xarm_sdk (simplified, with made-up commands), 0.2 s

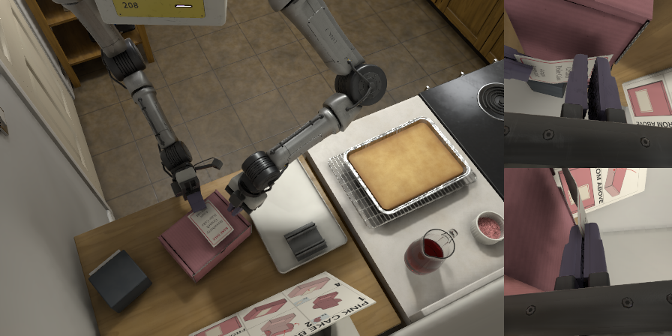R 411 74 126, 89 45 -8, 6 6 100, 0. L 421 180 148, 20 -38 -90, 70 70 -14, 6. Base. Camera 888 240 1242, -48 -2 -88, -3 100 0
right.set_servo_cartesian([411.4, 73.9, 125.7, 94.7, 1.6, 117.3])
right.set_gripper_position(3)
left.set_servo_cartesian([420.6, 179.7, 147.8, -171.5, 23.8, 138.5])
left.set_gripper_position(55)
base.move(0.0, 0.0, 0.0)

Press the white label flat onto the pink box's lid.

right.set_servo_cartesian([411.4, 73.8, 123.2, 94.7, 1.6, 117.3])
right.set_gripper_position(0)
left.set_servo_cartesian([425.6, 174.7, 145.3, -171.5, 23.8, 138.5])
left.set_gripper_position(61)
base.move(0.1, 0.1, 0.0)
